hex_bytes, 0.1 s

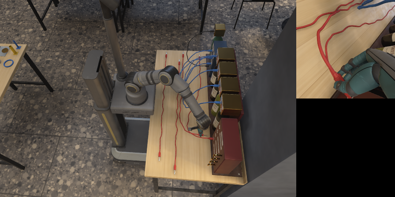R 256 1345 559, 9 90 -43, 10 42 90, 10, tips 13 27 105, 19 49 106, 3 49 105. Base. Camera 1476, -5 85 52, 100 5 0

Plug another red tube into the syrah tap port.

800800800800800800FFF800800800800800800800800800800800800
